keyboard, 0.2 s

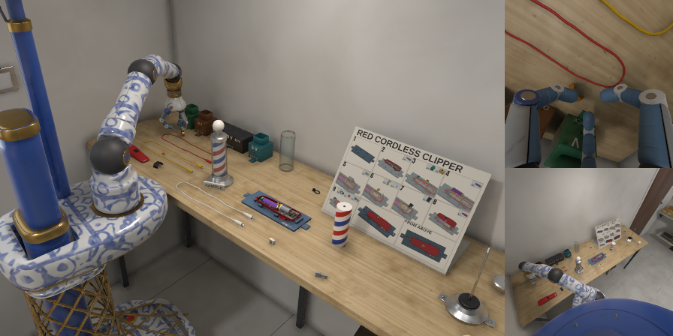R -317 839 1728, 0 100 -1, -75 0 67, 36, tips 0 -26 133, 23 13 133, -22 13 132. Base. Camera 872, 1 52 86, 100 -1 0

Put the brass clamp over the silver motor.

> f1 x1
